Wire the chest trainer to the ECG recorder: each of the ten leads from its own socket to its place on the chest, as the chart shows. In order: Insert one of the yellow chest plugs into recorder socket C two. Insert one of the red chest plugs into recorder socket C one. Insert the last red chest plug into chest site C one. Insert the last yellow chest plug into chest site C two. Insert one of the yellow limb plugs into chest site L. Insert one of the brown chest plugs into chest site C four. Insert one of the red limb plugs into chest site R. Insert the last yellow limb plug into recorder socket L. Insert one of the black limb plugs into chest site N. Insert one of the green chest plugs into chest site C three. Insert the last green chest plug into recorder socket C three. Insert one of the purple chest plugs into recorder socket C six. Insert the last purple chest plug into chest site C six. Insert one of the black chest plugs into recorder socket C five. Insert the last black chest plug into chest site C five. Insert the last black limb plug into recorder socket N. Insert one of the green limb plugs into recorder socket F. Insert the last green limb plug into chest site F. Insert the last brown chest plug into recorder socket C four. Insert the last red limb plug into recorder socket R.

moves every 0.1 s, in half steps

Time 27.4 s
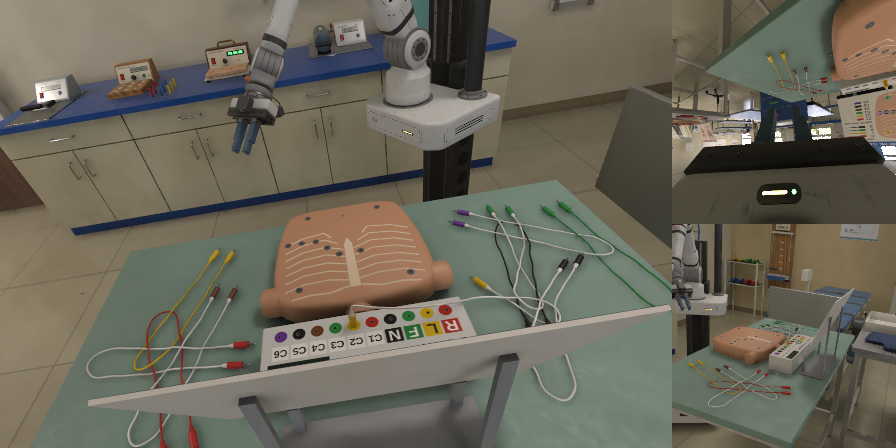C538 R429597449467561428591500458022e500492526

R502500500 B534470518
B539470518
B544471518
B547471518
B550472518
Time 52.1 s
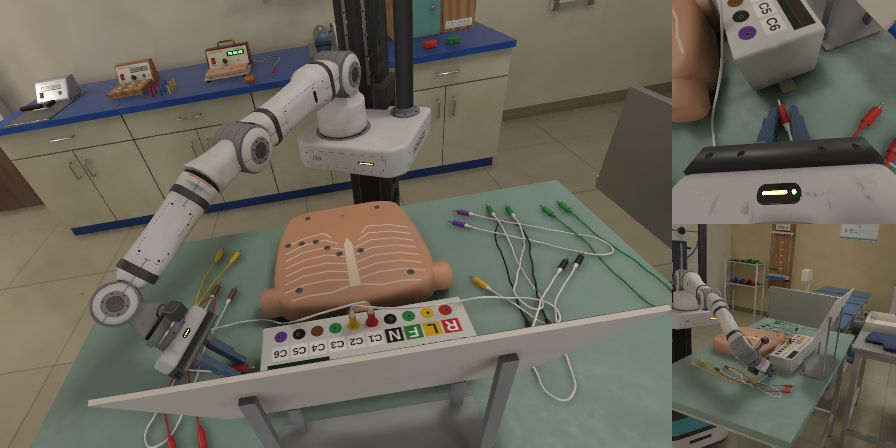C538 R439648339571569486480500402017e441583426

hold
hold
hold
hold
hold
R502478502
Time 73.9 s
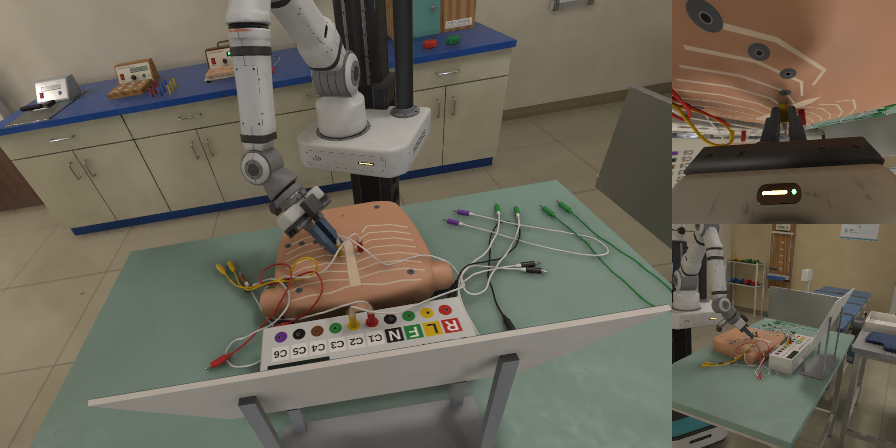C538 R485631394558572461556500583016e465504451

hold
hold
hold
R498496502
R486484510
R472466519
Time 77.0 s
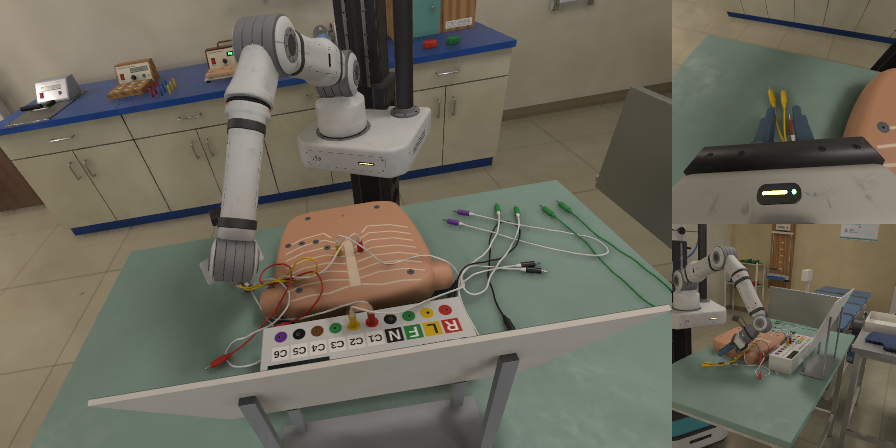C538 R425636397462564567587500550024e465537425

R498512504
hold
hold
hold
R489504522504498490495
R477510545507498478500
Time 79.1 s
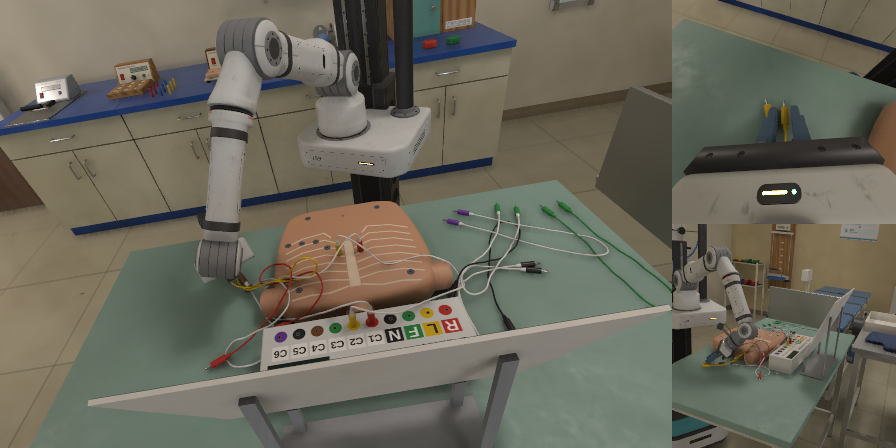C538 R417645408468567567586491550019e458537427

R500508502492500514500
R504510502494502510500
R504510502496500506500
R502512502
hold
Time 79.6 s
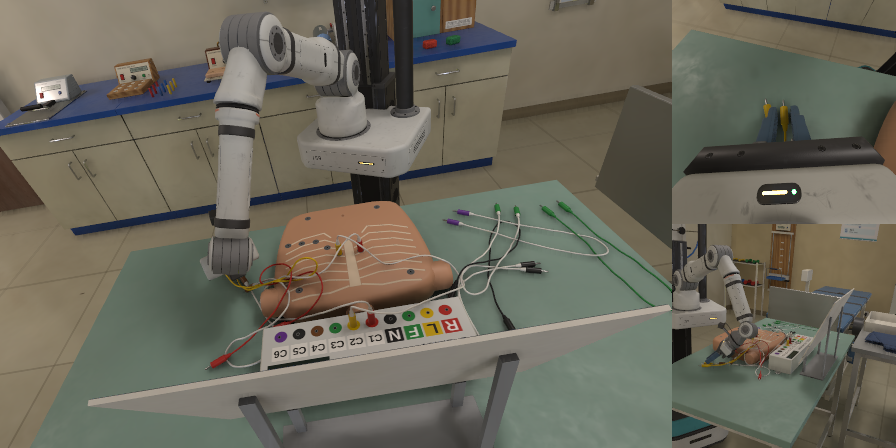C538 R418645408462567564587500550018e460536427

hold
R498510498
hold
hold
R506496488498500498509
R513482478
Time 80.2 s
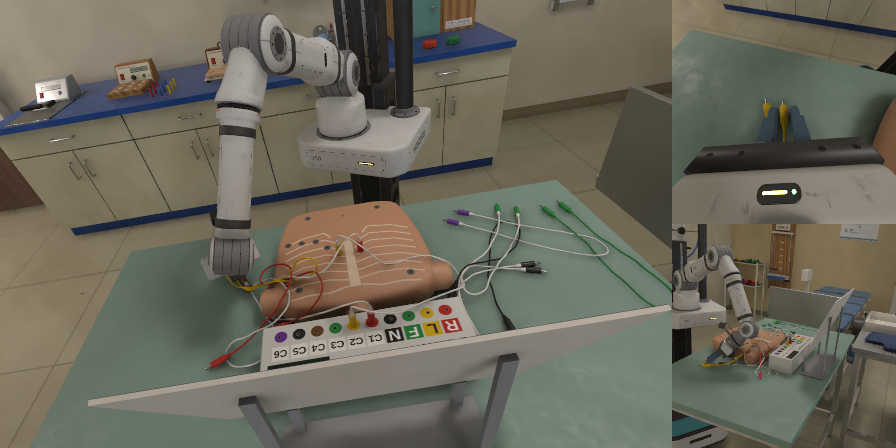C538 R419645407463567564587501550020e460536427

R517474472
R515472474
R513476472
R513480474
R510486484
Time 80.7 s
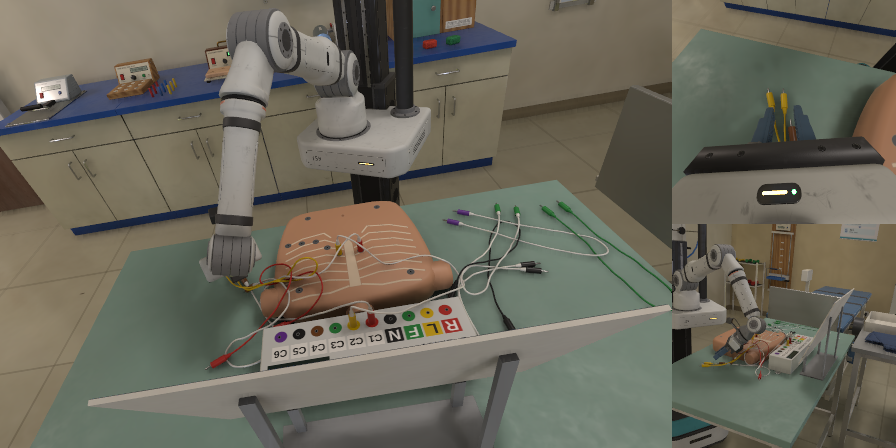C538 R423639400463567564587500550027e463535427

hold
R500498500
hold
hold
R490506516502500500490
R483514532
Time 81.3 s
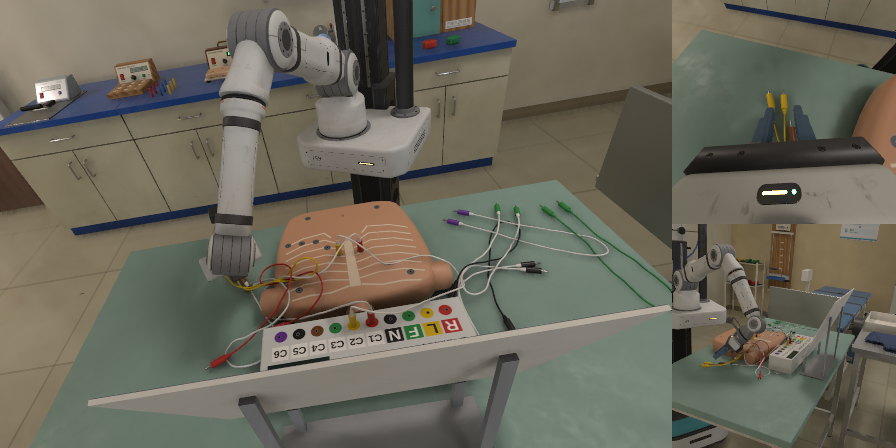C538 R422639402463567565587500550027e463535427

R479522541
R483526536
R489524524
R492518512
R496512506
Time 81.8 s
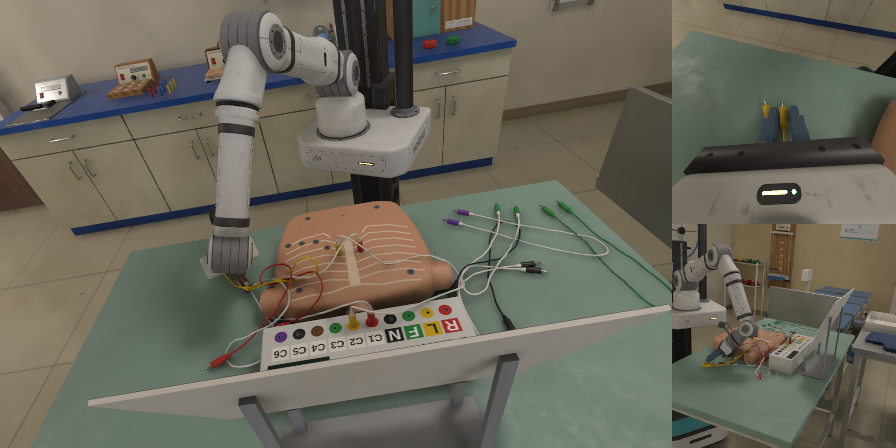C538 R418645408463567565587500550017e460535428

R500510504
R500508502
R500508500
R500508500
R500506502
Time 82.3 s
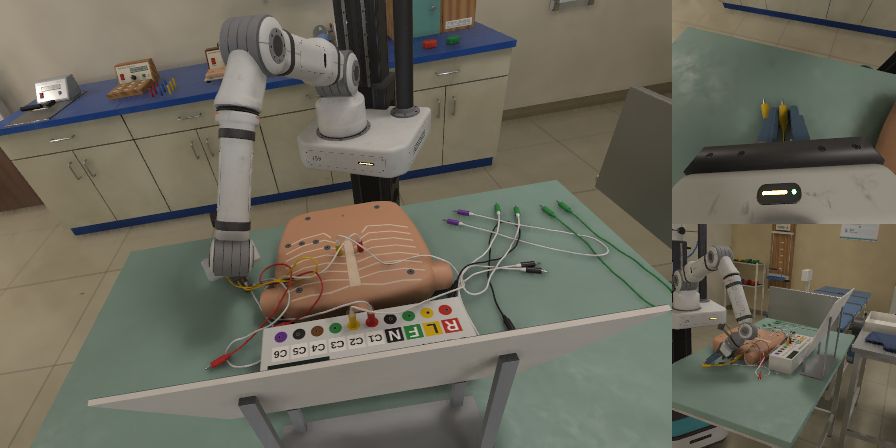C538 R418647409463567565587500550017e459536427

R500504502
hold
R500502500
hold
hold
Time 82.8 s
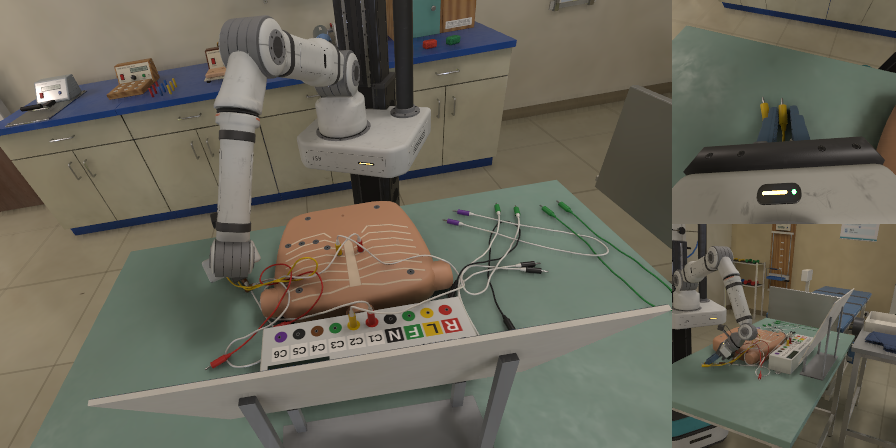C538 R418648409463567565587500550017e459537427

hold
R500500500500500500483
hold
hold
hold
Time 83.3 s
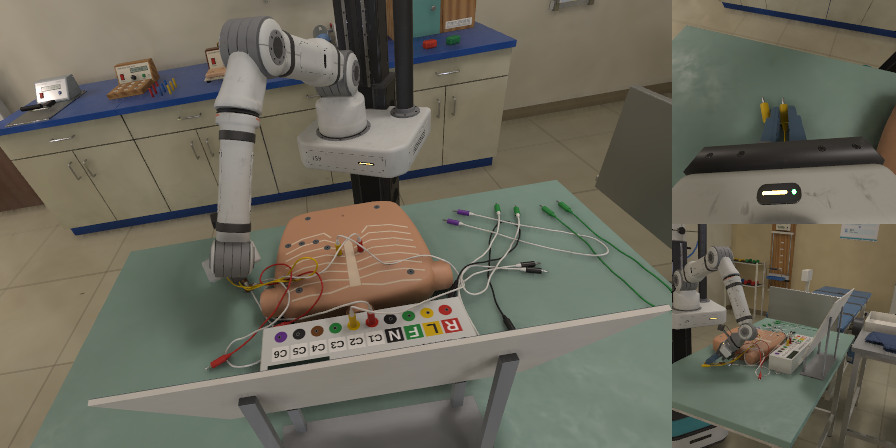C538 R418648409463567565587500550011e459537427

hold
hold
hold
hold
R500476500
R500450500
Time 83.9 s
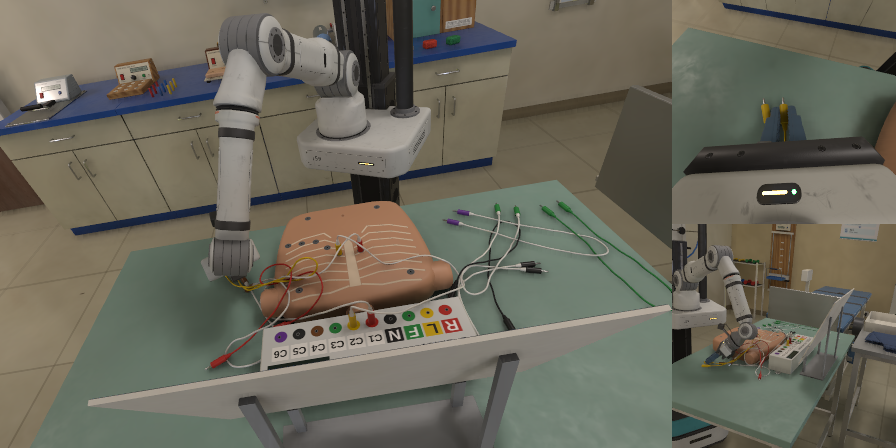C538 R418645409463567565587500550011e459536427

R500416500
R504394500500500496500
R516384490502494484500
R527386479501488470500
R539404469501482456500
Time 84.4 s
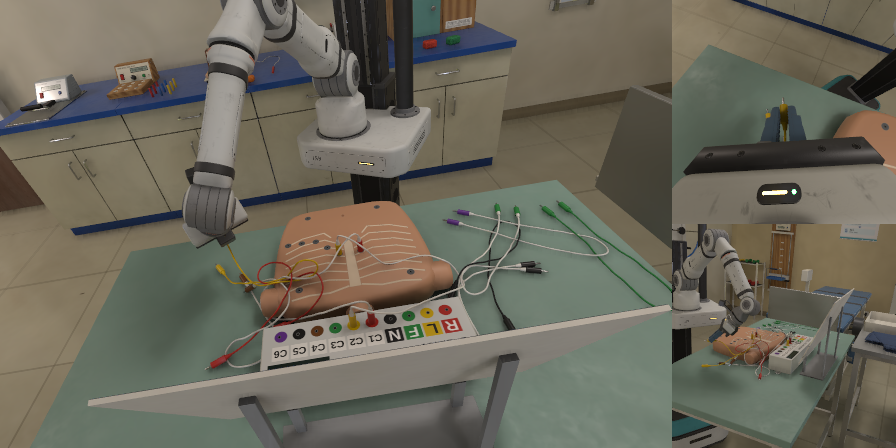C538 R422618406469572563583487555011e463519436

R545420465499478448500
R551438463497474444500
R553450461495472442500
R553462461493468442500
R553470459491466444500
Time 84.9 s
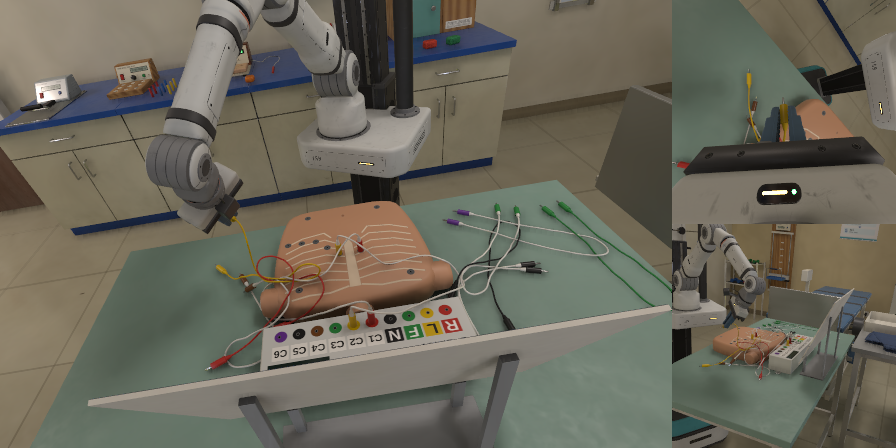C538 R435605396493583555551456574011e465512441

R555476459491466444500
R555482459489464444500
R553490459487464446500
R553492459485462446500
R551494459483462446500
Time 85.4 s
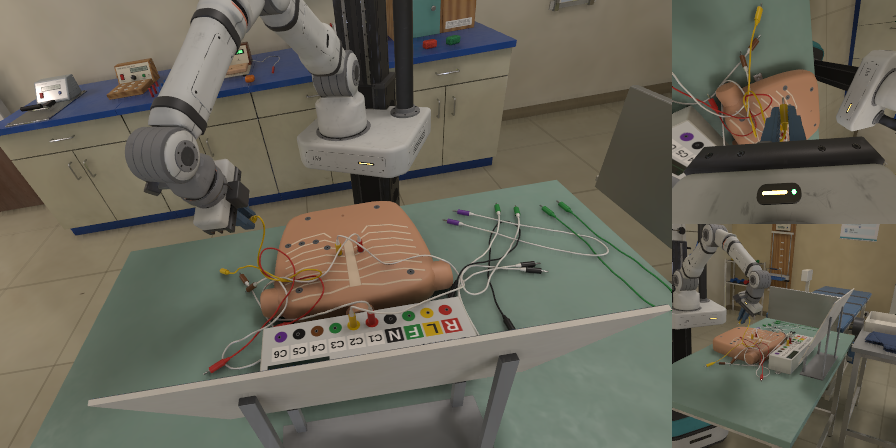C538 R449601385518586547501452588011e465514440

R549494459481462446500
R547496461479464449500
R545498463477464449500
R543504465475464449500
R539512465475464451500
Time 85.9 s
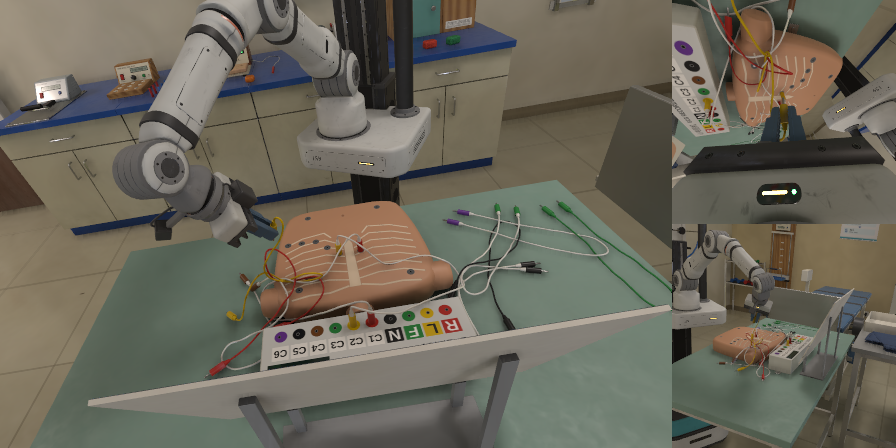C538 R461601375543581540455480587011e464520435

R533532469477470459500
R527556477481478468500
R516584488487488480500
R504600496
R500592500
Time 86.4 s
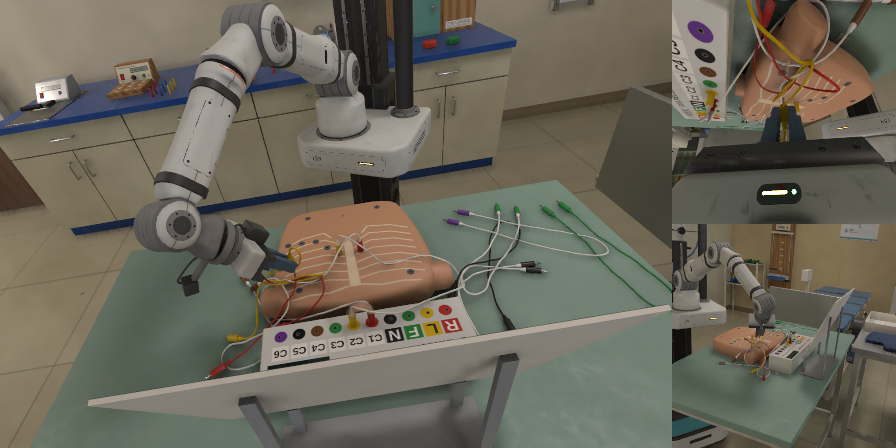C538 R465619371553576538441500581011e461532429

R500568502
R500534502
R500512500
hold
hold
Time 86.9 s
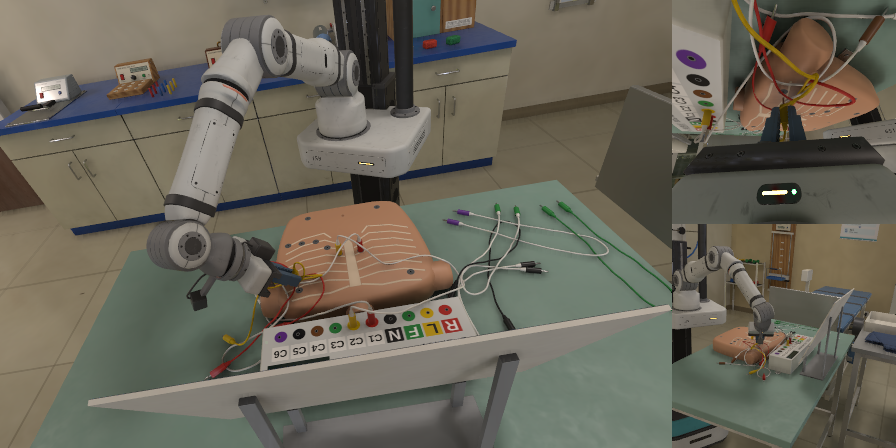C538 R465626371553576538442500581011e460537427

hold
hold
hold
hold
hold
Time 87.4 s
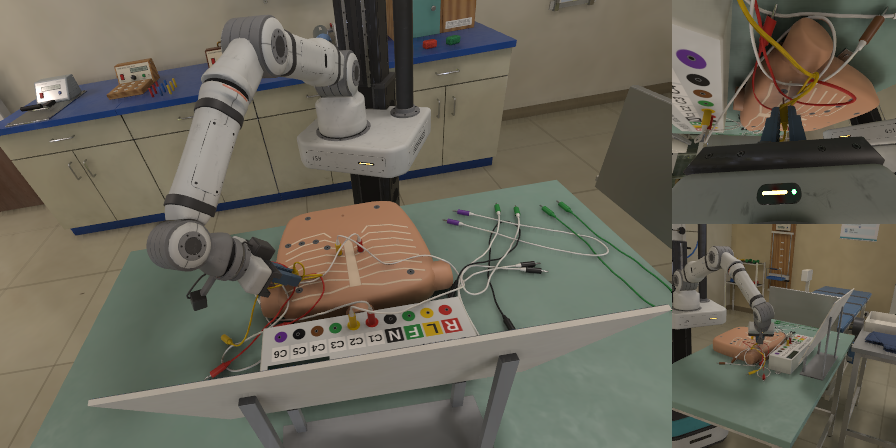C538 R465626371553576538442500581011e460537427

hold
hold
R498504500
R498508500
R498512500
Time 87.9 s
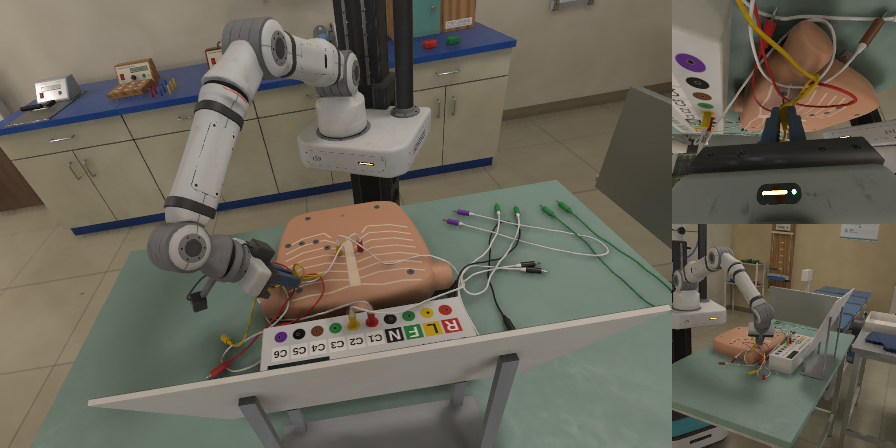C538 R465627371553576538442500581011e460537426

R500510500
R500510502
R500510502
R500510500
R498512500
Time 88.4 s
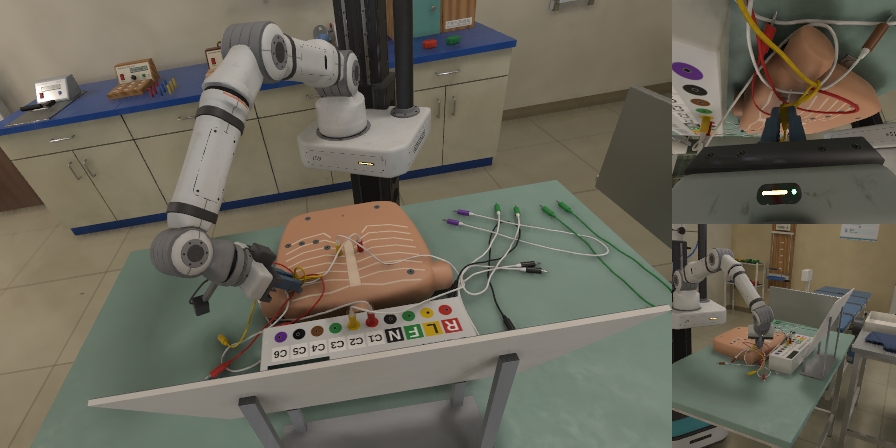C538 R465629371553576538442500581011e460539426

R498514500
R500516500
R500514500
R500516500
R500520500
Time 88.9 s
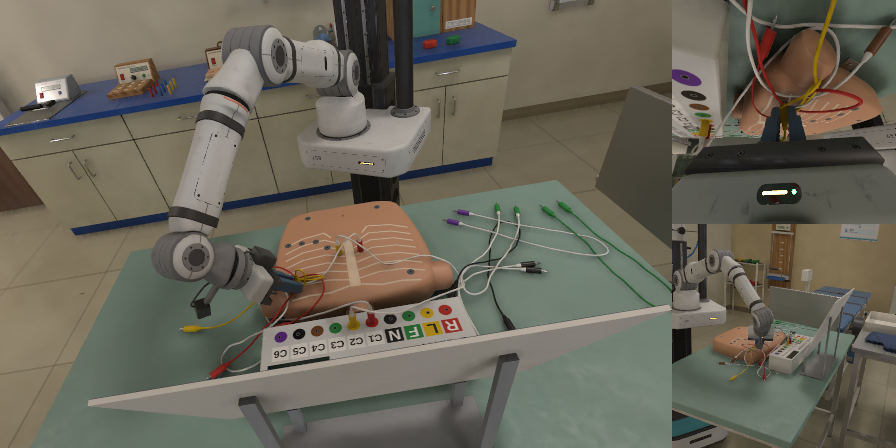C538 R465631371553576538442501581011e460540425

R500522500
hold
hold
R500510500
R500506500
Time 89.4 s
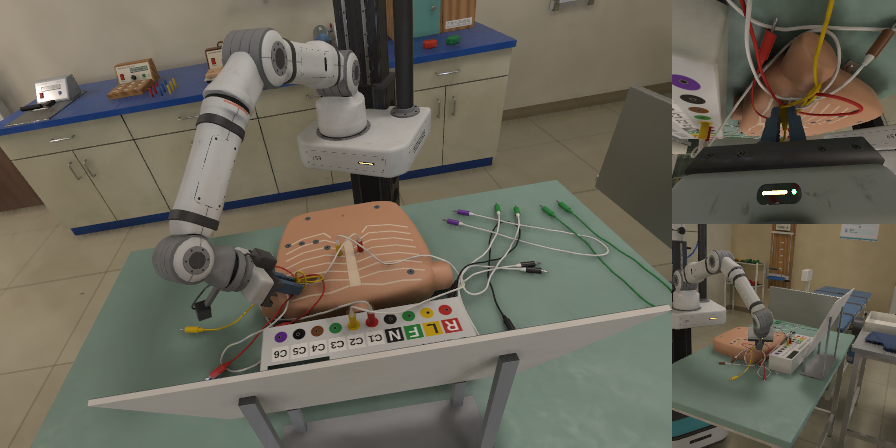C538 R465632371554575538442501581011e459541425

R500504500
R500500500
hold
hold
R500500500500500502513
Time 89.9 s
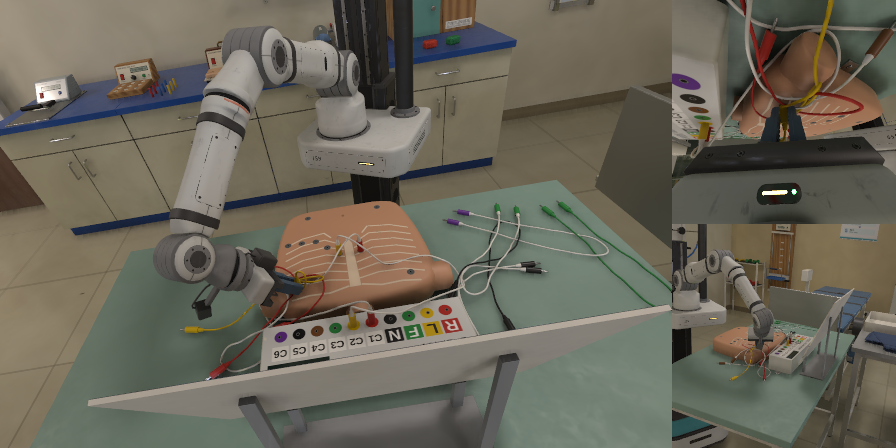C538 R465632371553576538442500581011e460541425

hold
hold
hold
R496496498
R486480492
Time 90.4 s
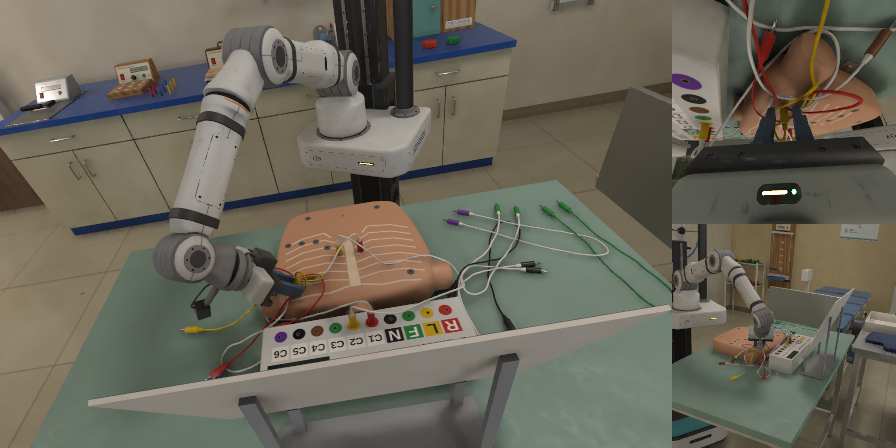C538 R465631371552576538442500581024e460540425

R474460483
R457436469500500498500
R447422461502502500500
R443418465504506508500
R449426477506512518500
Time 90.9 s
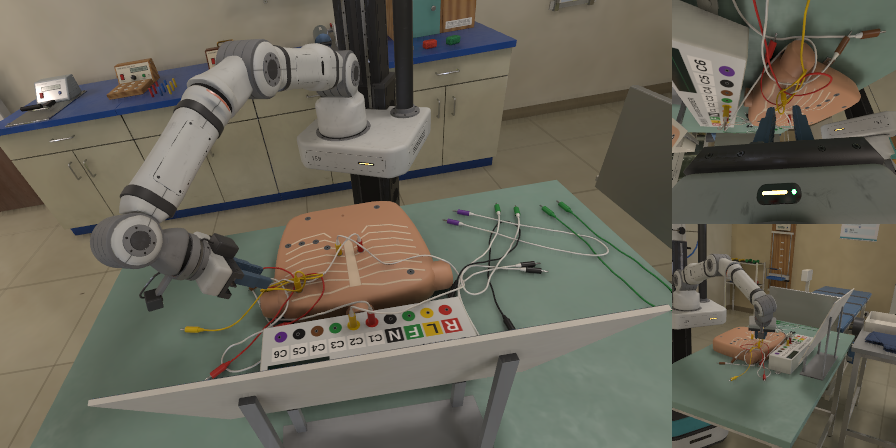C538 R453614363551577538444497583024e456545425

R464444499511520534500
R478464515513528546500
R489476528511534554500
R489484534507534558500
R487490540502532560500
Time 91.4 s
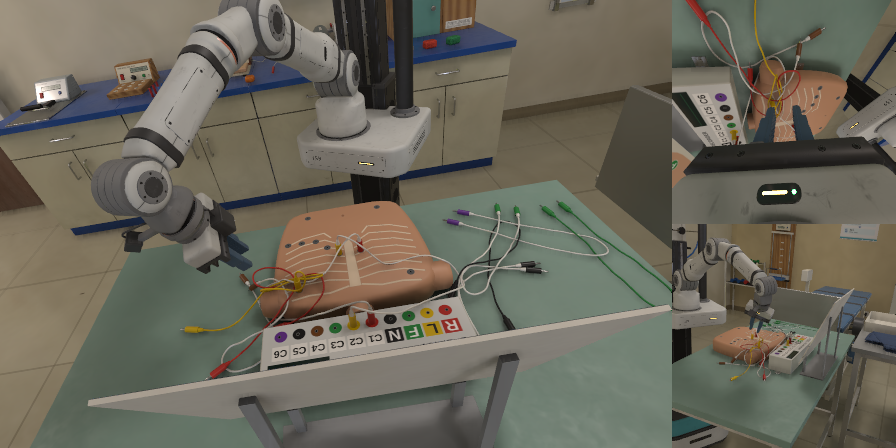C538 R447607368524591535475471592024e461528431

R487494542498530560500
R485498544491530558500
R485504546487528556500
R485512546479526555500
R485522544475524553500
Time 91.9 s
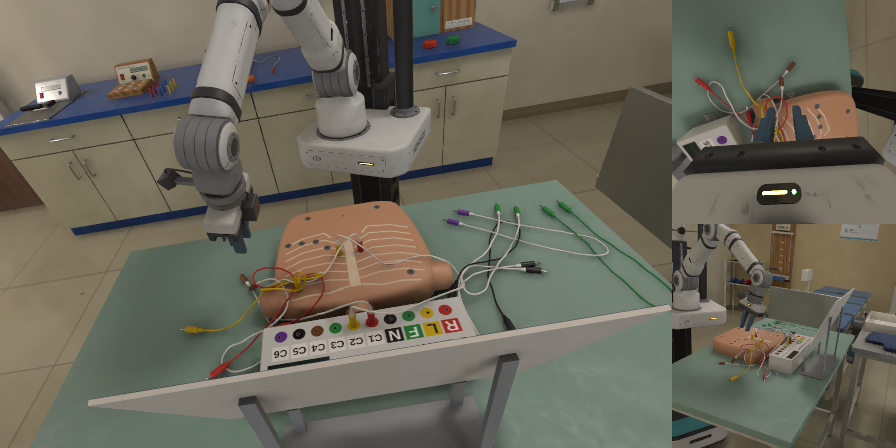C538 R444608380484596522513480597024e472508444

R483540540471522545500
R485562534473516533500
R483586524480510519500
R480596513
R480588507
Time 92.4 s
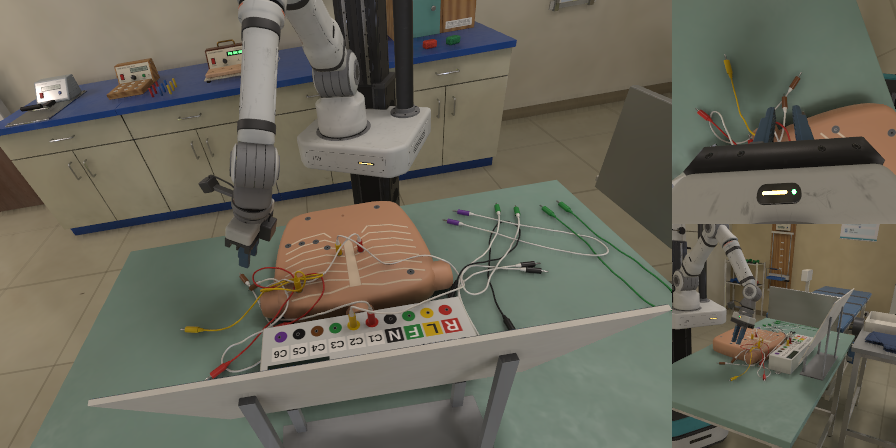C538 R439627386466594510526499597024e474505446

R484564504
R492530504498500500500
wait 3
R500500500
hold
hold
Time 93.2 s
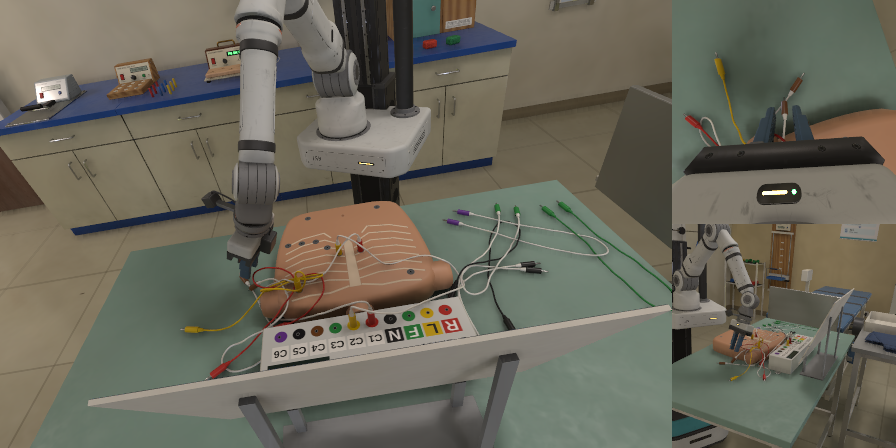C538 R437633387466594509526500597024e472509442

R500502500500500498496
R494512502498500490500
R488524502496500482500
R486532502493502478500
R490534502493502478500
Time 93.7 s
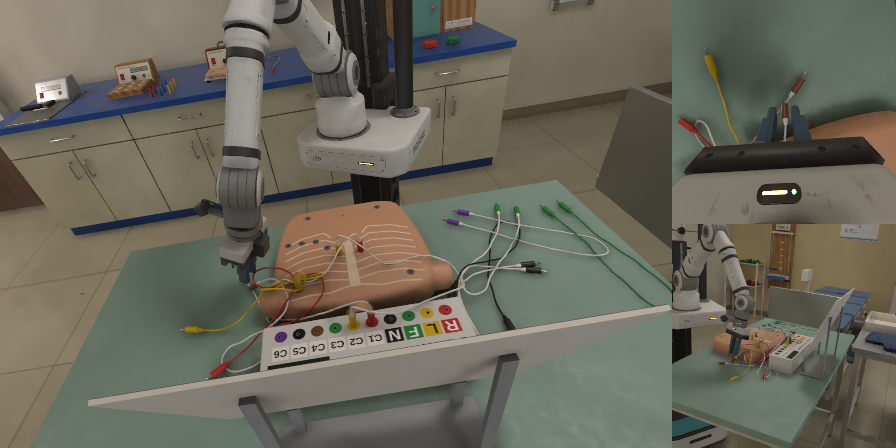C538 R435638387478597506527500596020e468511442

R496526502496502486500
R498518502498500494500
R502514500
R502512500
R504510500
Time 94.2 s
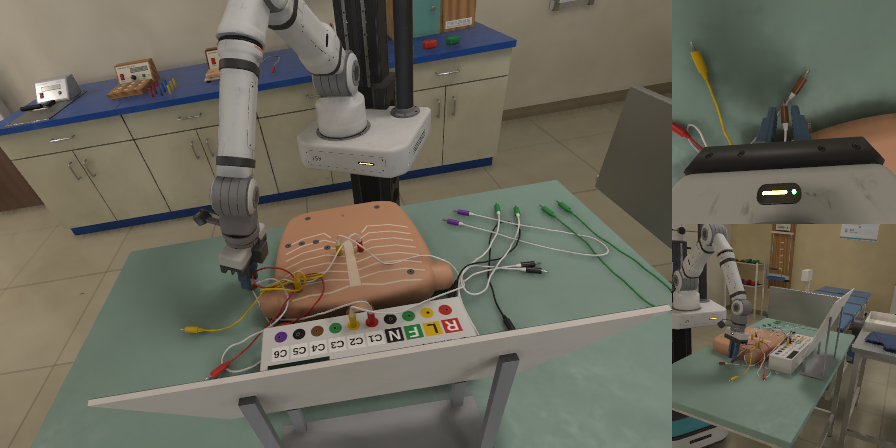C538 R435643387482598505527500596020e465513440

R504508500
R504506500
R502504498
R502502500
R502502500
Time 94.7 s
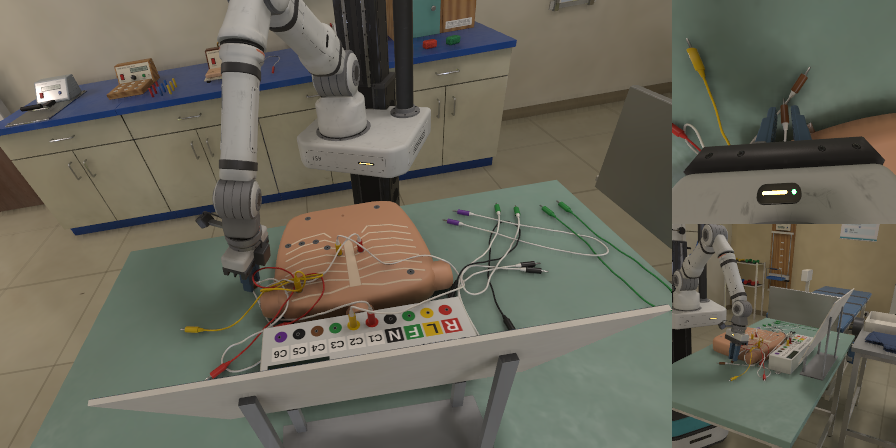C538 R436644387482598505527500596020e465514440

hold
hold
hold
R500500500500500500480
hold
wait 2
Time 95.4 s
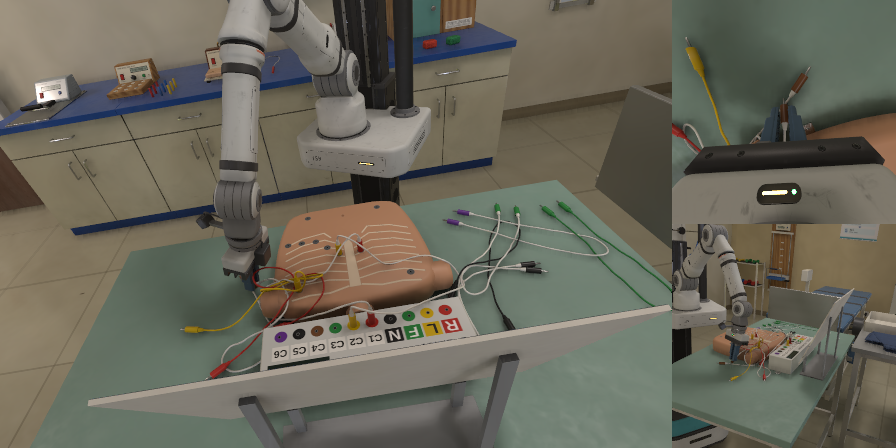C538 R436644387482598505527500596011e465515439

hold
hold
hold
hold
R500476502
R500450502
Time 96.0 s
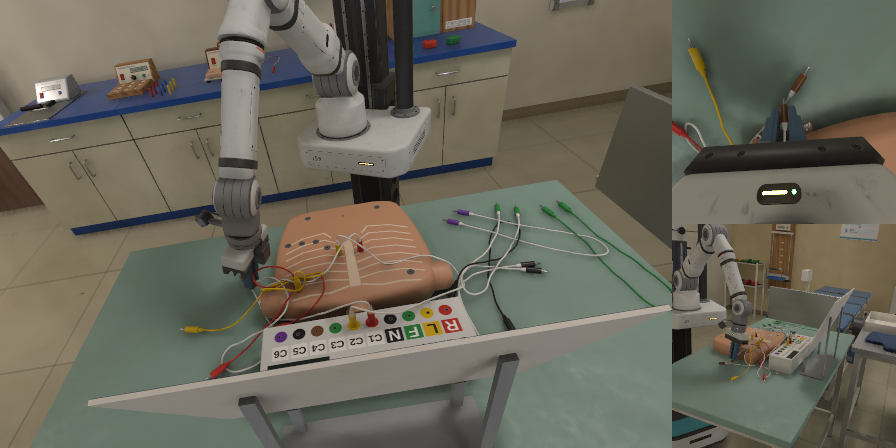C538 R436642387482598505527500596011e465514440

R500416500
R502394500500502498500
R510378504496504490500
R520376513489508480500
R535388521481514468500
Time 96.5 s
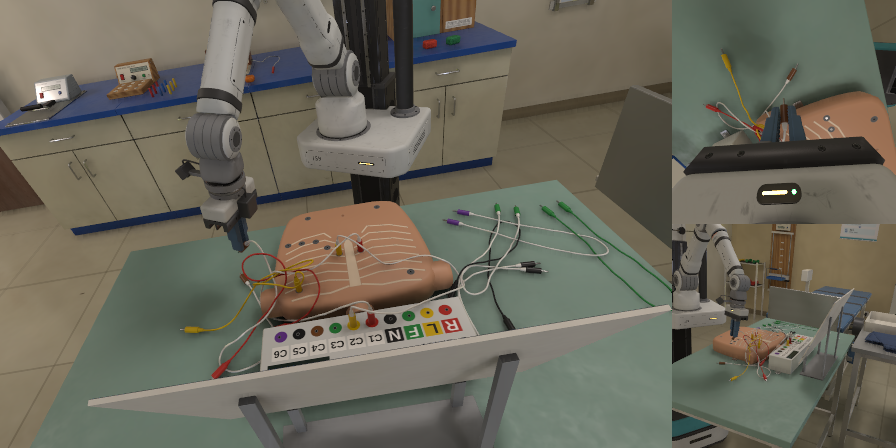C538 R439614389491600500531502595011e469499454

R547406527477518459500
R557430533475518453500
R567450536475518451500
R577470540477518451500
R583486544479520451500
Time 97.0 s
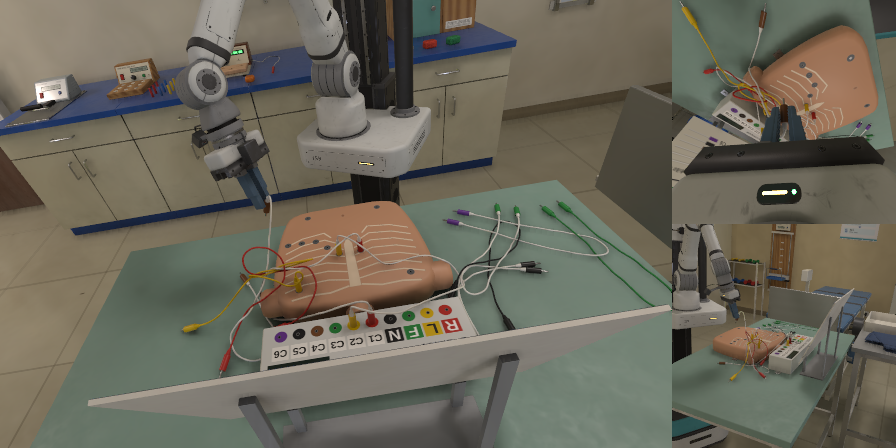C538 R455600398529593478548506588011e471487474

R583500546481522452500
R579510544483524454500
R563536534485520464500
R543564525489516476500
R522592513496508486500
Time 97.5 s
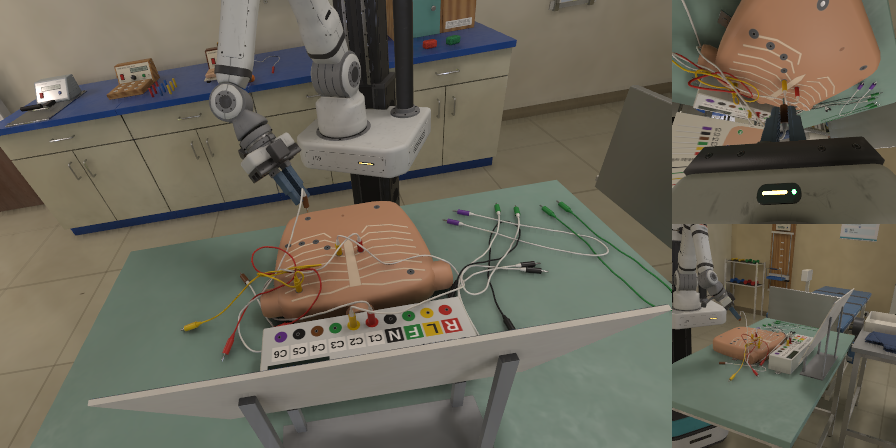C538 R471608406550577460563500578011e469486477

R508604506
R502594500500500500500
R500568500
R500534502
hold
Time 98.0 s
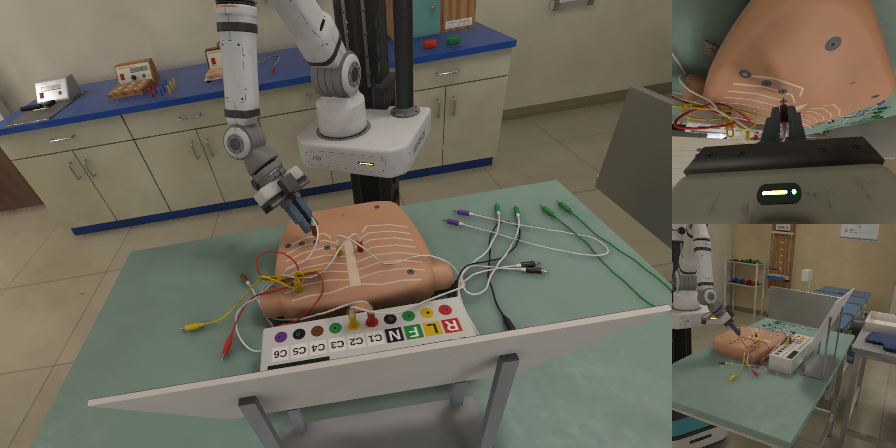C538 R472626406550576459563500578011e461496463

hold
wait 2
R500502500
R500504500
R500506500
R500508500
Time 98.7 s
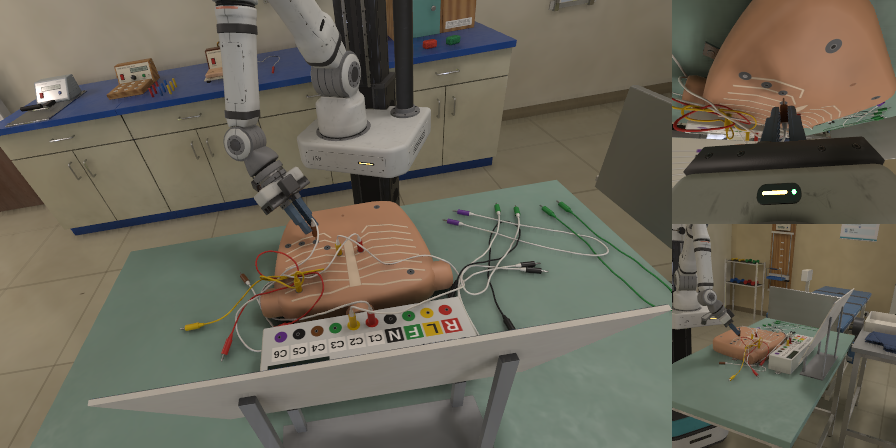C538 R472626406550576459563500578011e460496462

R500510502
R500508502
R500506500
R500504500
R500504500
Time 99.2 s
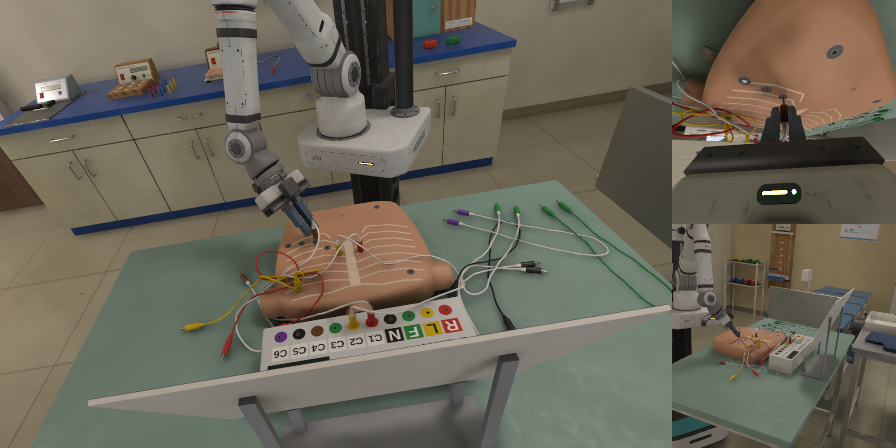C538 R472628406550576459563500578011e460498461

R500500500
hold
hold
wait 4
R502502500
R502504500
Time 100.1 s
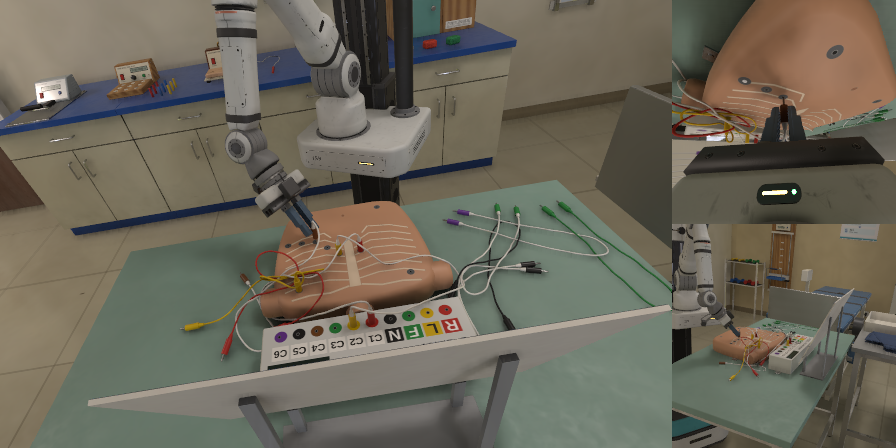C538 R472628406550576459563500578011e460497461

R502506500
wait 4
R502504502
R504504500
R504506498
R502506498
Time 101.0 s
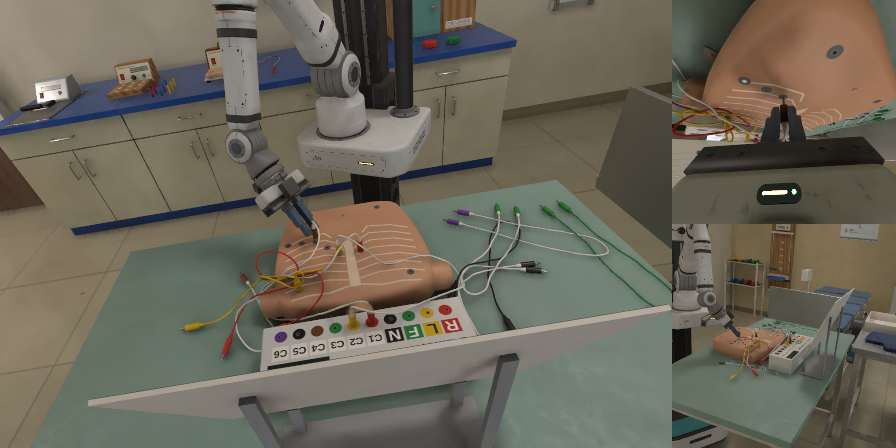C538 R472628406550576459563500577011e460497461

R500504498
R498504500
R498506500
R496506500
R496504502
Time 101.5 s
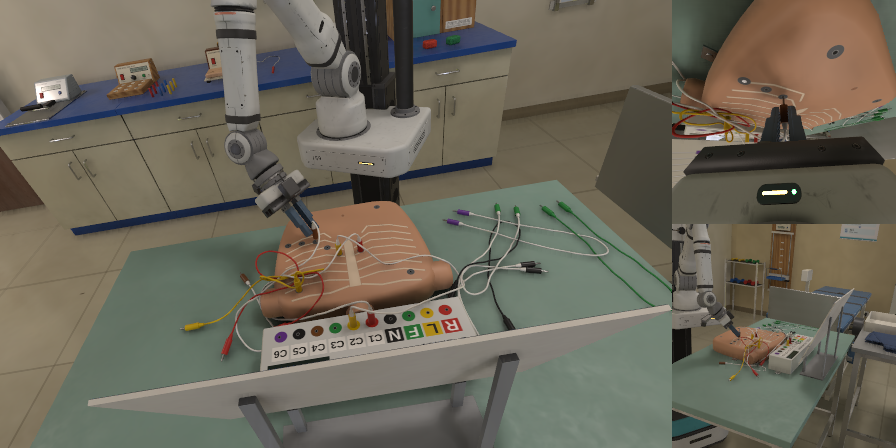C538 R472628406551576459563500578011e459498461

R498504504
hold
R500506502
R504506502
R506504502
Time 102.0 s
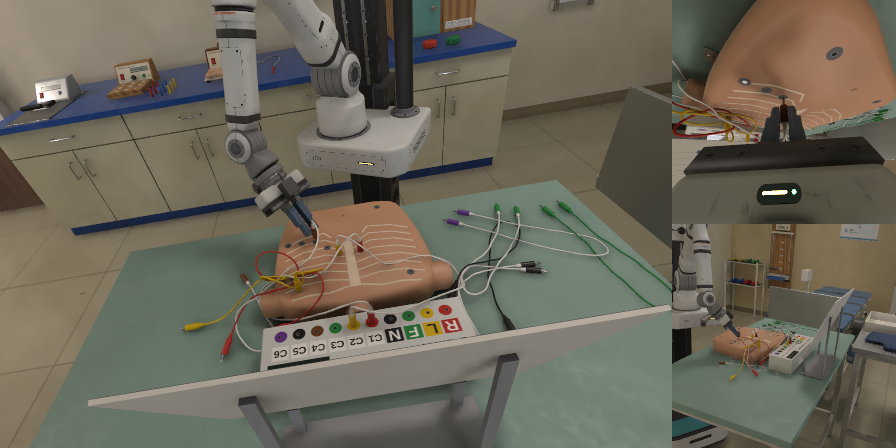C538 R471628407550576459563500577011e459498461

R506504500
R506506498
R506506498
R504506496
R502504494
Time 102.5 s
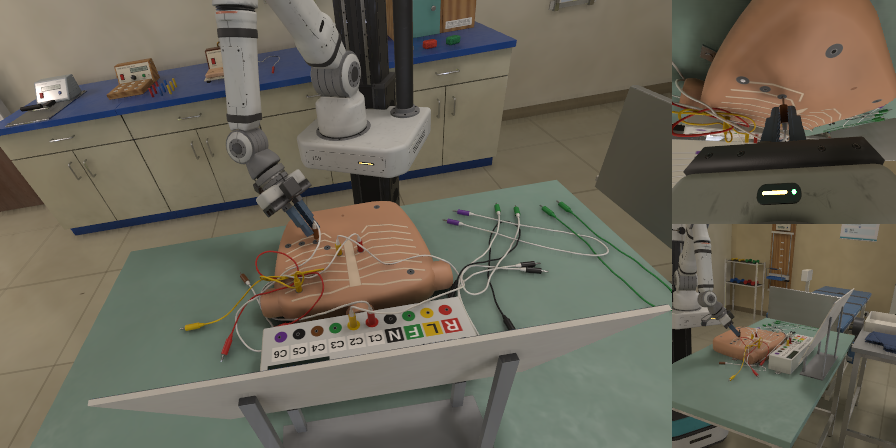C538 R472628406550576459563500578011e460497461

hold
R498506494
R496506494
R492504496
R492504496
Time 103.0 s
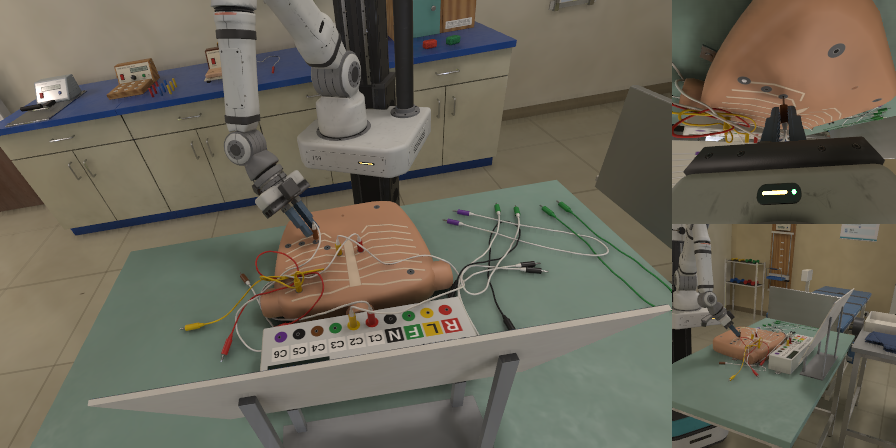C538 R472628406551576460563499578011e459498461

R492504496
R494504498
R498504500
R500504500500500502500
R502504500500498502500
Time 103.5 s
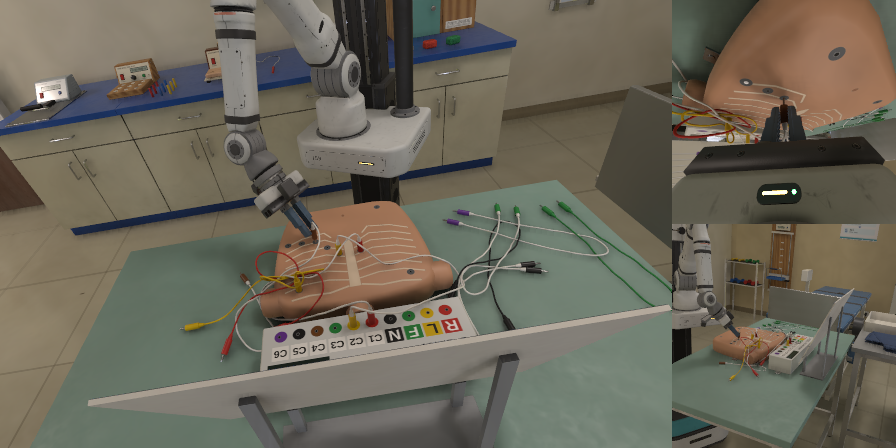C538 R471628406551576460563499578011e459498461

hold
R500504498500498500500
hold
R500504498
R500506500
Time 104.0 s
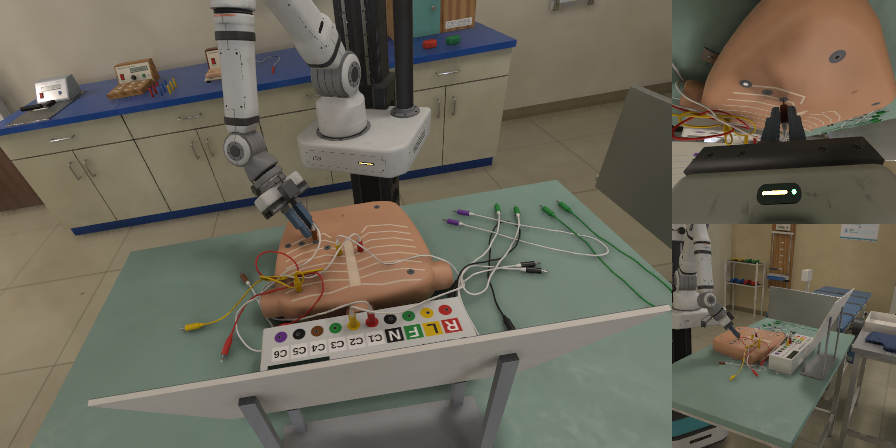C538 R471629406551576460562499579011e459498460

R500506500
R500508500
hold
R500506498
hold
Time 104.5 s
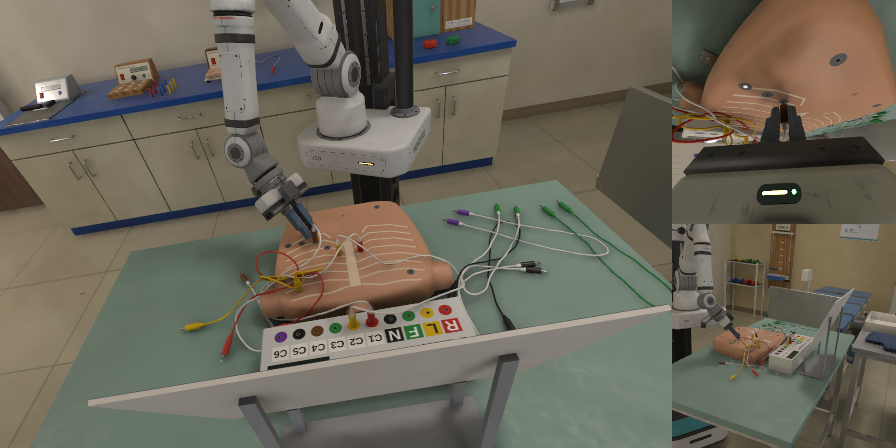C538 R471630406551576460562499579011e458499460

R500508498500500498500
hold
R502510500
R502510500502500500500
hold
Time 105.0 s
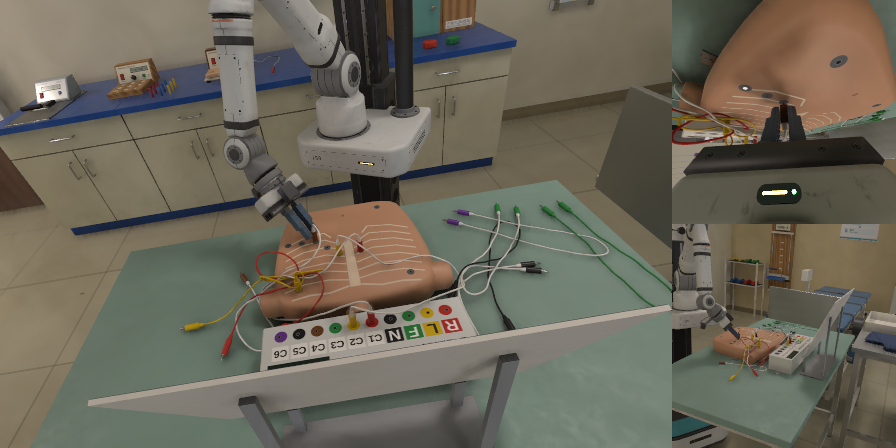C538 R471630406553575460562499579011e457500459

R502510500500498498500
hold
R504510498500500498500
hold
R502508498500500498500
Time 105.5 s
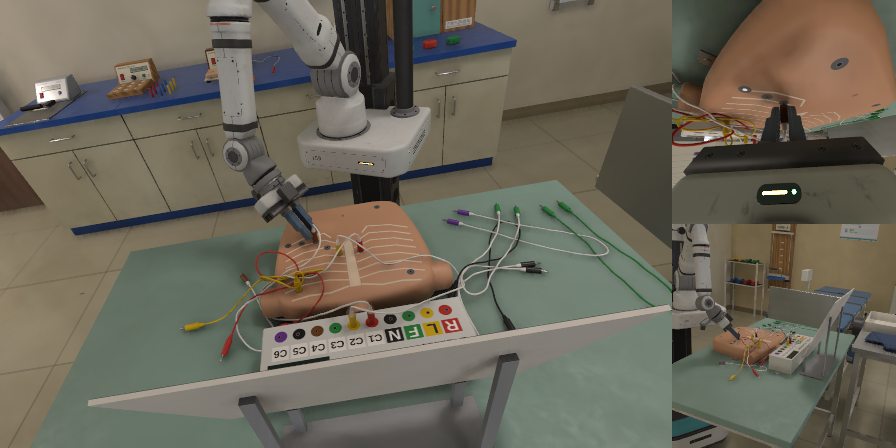C538 R471630406554573459561499579011e456501459

hold
R502508498498500500500
R502510498
R502510498500500500500
R502510498500500498500
